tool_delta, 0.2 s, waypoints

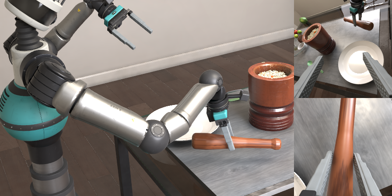R 205 806 1327, 27 96 9, -14 13 -98, 41. L -62 548 1632, 71 54 -44, -68 38 -63, 80. Camera 878, -3 43 90, 100 7 0

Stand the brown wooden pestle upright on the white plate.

R500496492503503492461 L500500500
